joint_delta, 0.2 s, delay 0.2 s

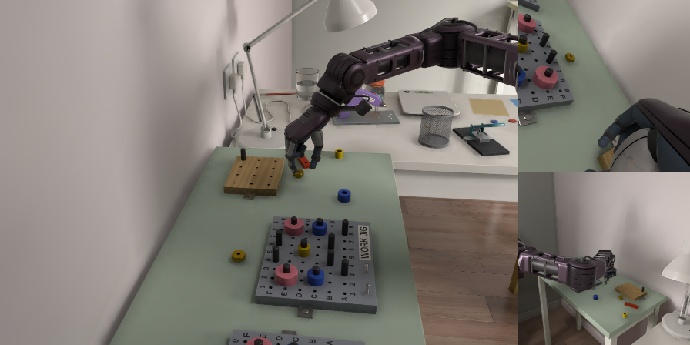R joints 85 68 -91 109 81 -49 10, 500 -223 77, 0 1 -100, 83 56 0, 16, tips 13 20 104, 13 59 105, 5 37 62, -8 34 55, -18 33 50. Torso joints 581. Base. Camera 403 672 538, 18 -87 -47, -98 -19 -3

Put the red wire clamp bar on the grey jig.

R491564508359637507297501t500501500i500500500m500500500r500500500l500500499 T502 B500500500
